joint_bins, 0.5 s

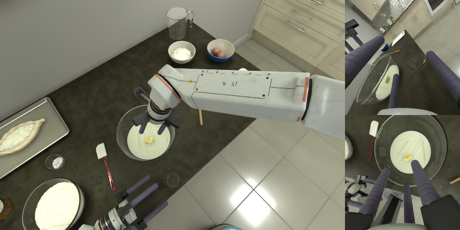R joints 115 2 50 64 124 63 132, 726 93 190, 11 29 -95, 95 -31 1, 58. L joints 103 64 35 110 52 -52 12, 534 150 118, 27 -96 -8, -84 -20 -50, 108. Torso joints 700. Camera 459 101 762, 44 -15 -89, -37 -93 -3

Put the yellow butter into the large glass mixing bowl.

done
